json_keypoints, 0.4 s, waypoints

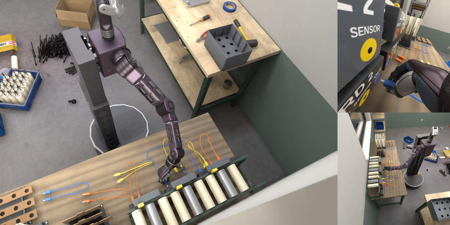R 30 -696 810, -5 -44 -90, -99 11 0, 10, tips 12 27 105, 20 49 105, 6 50 105, -8 36 47, -18 35 43. Base. Camera -216 -938 2232, 30 39 -87, 86 -50 8
{"arm": {"points": [36.4, -643.3, 917.6, 45.4, -697.3, 809.7, 15.4, -694.0, 809.8], "thumb": [12.2, 26.8, 104.7], "index": [19.7, 49.0, 105.2], "middle": [5.5, 50.2, 104.9], "ring": [-8.3, 36.3, 47.1], "little": [-18.5, 35.3, 42.6]}, "base": [0.0, 0.0, 0.000]}

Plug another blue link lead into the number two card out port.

{"arm": {"points": [34.9, -654.3, 917.8, 37.5, -707.6, 809.9, 17.7, -704.9, 809.9], "thumb": [13.9, 41.1, 100.5], "index": [18.3, 41.0, 102.2], "middle": [5.1, 44.8, 102.6], "ring": [-8.3, 36.4, 47.0], "little": [-18.1, 34.9, 43.0]}}
